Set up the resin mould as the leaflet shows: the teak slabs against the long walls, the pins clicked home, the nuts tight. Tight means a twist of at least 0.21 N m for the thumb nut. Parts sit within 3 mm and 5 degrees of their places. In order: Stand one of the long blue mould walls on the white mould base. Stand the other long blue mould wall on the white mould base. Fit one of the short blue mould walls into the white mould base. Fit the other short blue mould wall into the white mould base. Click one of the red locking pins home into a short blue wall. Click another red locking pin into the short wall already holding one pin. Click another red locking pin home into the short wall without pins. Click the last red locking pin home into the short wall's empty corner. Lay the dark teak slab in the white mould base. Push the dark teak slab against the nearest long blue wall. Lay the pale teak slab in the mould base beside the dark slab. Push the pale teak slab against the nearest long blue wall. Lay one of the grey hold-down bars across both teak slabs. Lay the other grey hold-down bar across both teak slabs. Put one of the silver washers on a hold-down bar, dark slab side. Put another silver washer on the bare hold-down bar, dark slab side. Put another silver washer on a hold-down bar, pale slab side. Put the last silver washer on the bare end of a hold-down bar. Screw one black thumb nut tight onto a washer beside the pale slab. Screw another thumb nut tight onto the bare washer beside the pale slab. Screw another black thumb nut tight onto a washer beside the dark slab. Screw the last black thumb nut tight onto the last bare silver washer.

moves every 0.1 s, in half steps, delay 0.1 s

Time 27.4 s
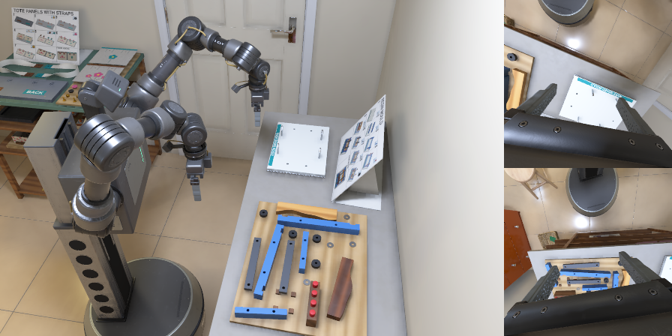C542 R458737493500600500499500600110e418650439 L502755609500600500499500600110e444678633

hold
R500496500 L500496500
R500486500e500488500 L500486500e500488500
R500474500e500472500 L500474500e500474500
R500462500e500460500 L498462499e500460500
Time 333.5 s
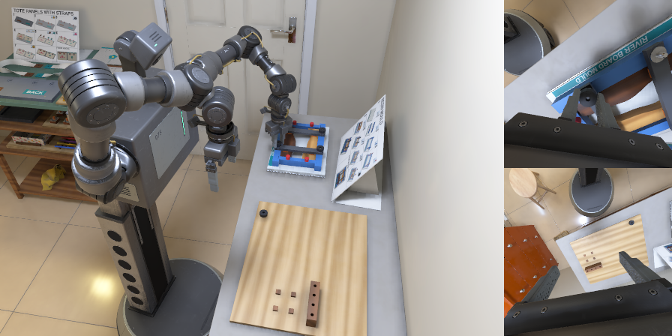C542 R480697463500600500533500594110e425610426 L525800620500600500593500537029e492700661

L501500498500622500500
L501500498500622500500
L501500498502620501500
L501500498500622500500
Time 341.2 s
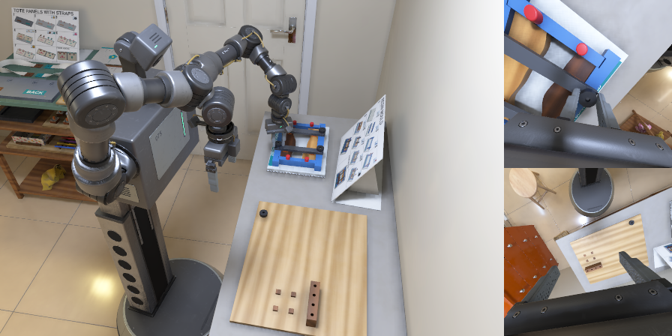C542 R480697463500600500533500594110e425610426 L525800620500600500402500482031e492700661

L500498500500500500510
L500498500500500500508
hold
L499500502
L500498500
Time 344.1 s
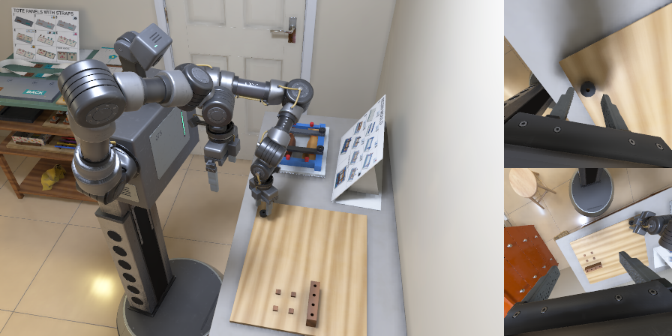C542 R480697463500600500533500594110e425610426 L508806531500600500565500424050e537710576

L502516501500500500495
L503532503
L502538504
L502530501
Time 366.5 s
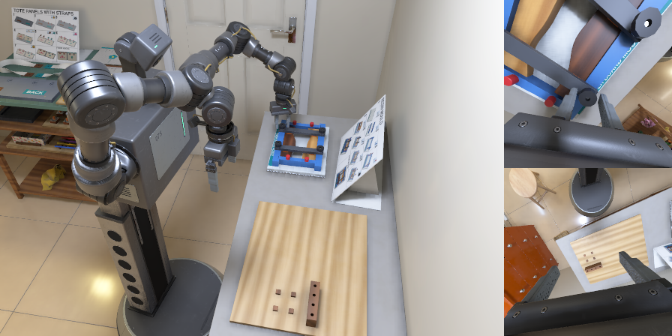C542 R480697463500600500533500594110e425610426 L530800652500600500406500467040e481698667

L500500500500384500500
L500500500500380500500
L500500500500380500500
L500498500500378500500
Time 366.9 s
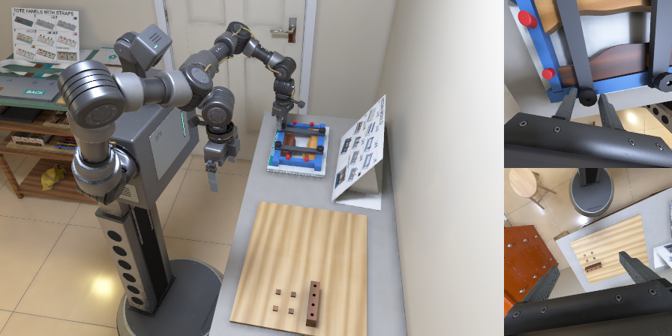C542 R480697463500600500533500594110e425610426 L530800652500600500461500408040e481698667

L498498499500378500500
L498500499500378500500
L500500500500378500500
L500500500500378500500
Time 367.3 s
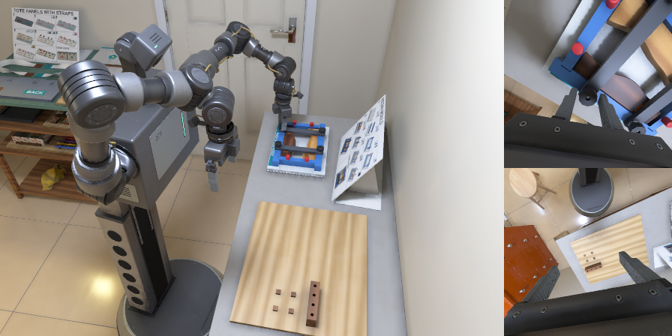C542 R480697463500600500533500594110e425610426 L530800652500600500546500411040e481698667

L500500500500378500500
L500500500500378500500
L500498500500380500500
L500498500500378500500
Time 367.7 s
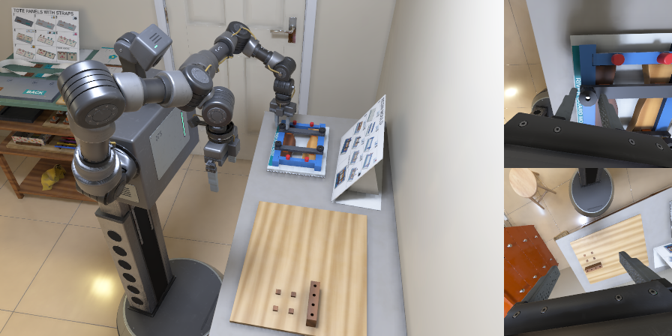C542 R480697463500600500533500594110e425610426 L530800652500600500598500479040e481698667

L498500499500378500500
L498500499500380500500
L500500500500378500500
L500500500499380502500
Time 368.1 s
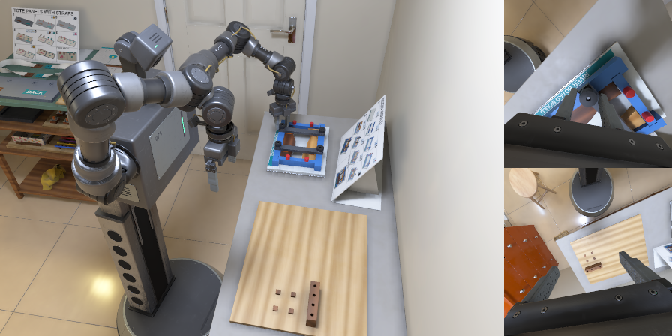C542 R480697463500600500533500594110e425610426 L530800652500600500579499562040e481698667

L500500500499378502500
L500500500500380500500
L500500500500378500500
L498498499500378500500
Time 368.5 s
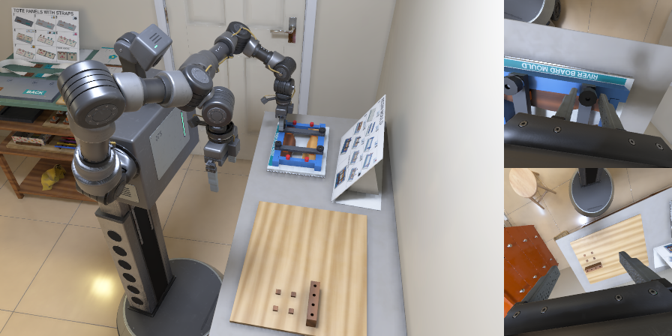C542 R480697463500600500533500594110e425610426 L531800652500600500502500600040e481698667

L498498499500382500500
L500500500500394500500
L500500500500412500478
L500500500500448500500
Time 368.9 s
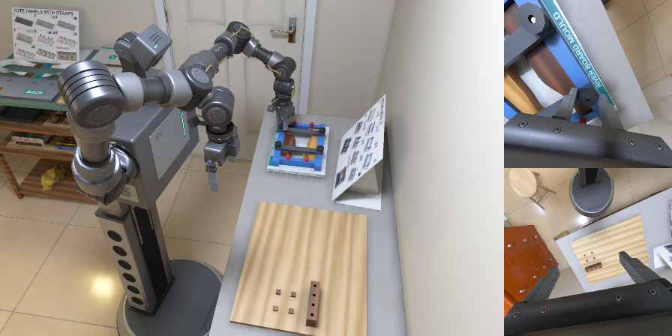C542 R480697463500600500533500594110e425610426 L530800652500600500425500566040e481698667

L500500500500480500500
hold
hold
hold
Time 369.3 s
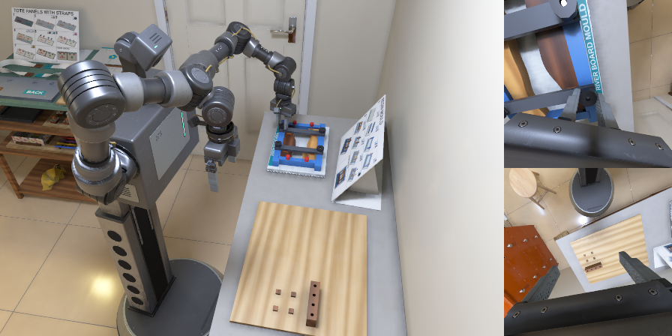C542 R480697463500600500533500594110e425610426 L530800652500600500419500559029e481698667

L500500500500504500500
L500500500500518500500
L500500500500536500500
L500500500500566500500
L500498500500596500500
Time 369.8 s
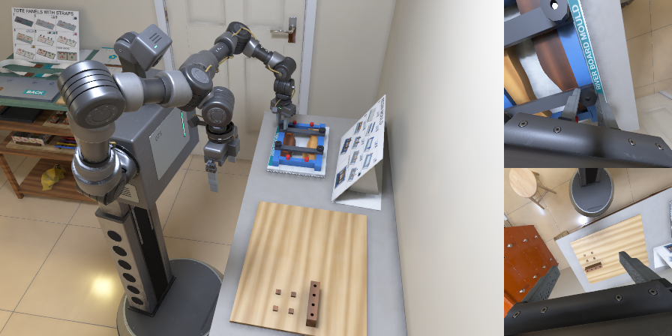C542 R480697463500600500533500594110e425610426 L531800652500600500431500573029e481698667

L500498500500612500500
L500498500500618500500
L500498500500620500500
L500498500500622500500
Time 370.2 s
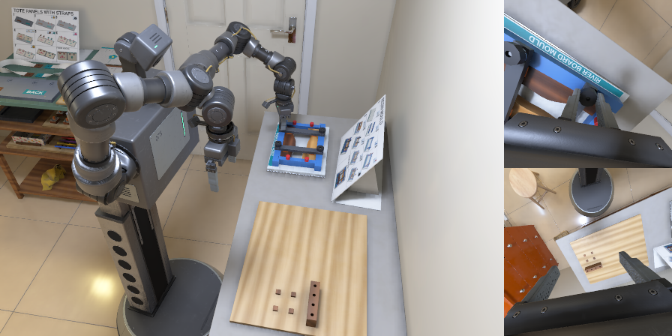C542 R480697463500600500533500594110e425610426 L531800652500600500506500600029e481698667

L500498500500622500500
L500498500500620500500
L500498500500622500500
L500498500500622500500
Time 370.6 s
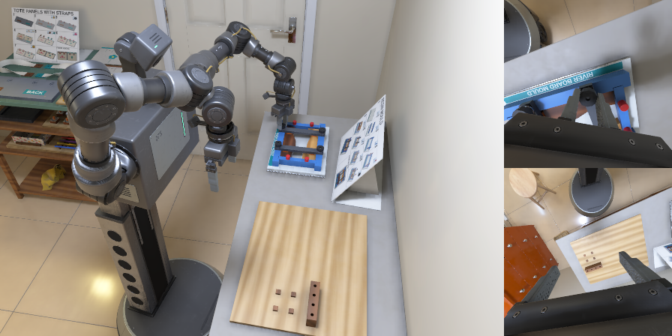C542 R480697463500600500533500594110e425610426 L531800652500600500580500560029e481698667

L500498500500622500500
L500498500500622500500
L500498500500622500500
L500498500500622500500
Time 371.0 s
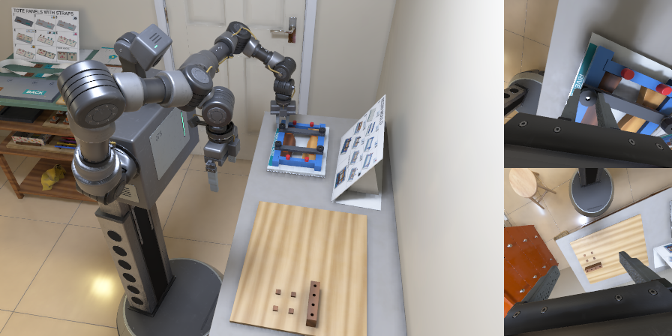C542 R480697463500600500533500594110e425610426 L530800652500600500597500476029e481698667

L500498500500622500500
L500498500500620500500
L500498500500622500500
L500498500500622500500
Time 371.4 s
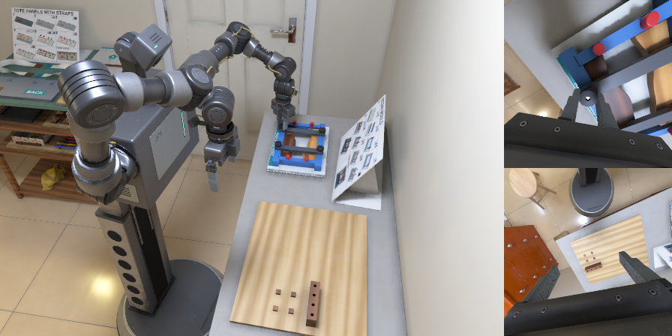C542 R480697463500600500533500594110e425610426 L530800652500600500544500410029e481698667

L500498500500622500500
L500498500500622500500
L500498500500614500500
L500498500500604500500
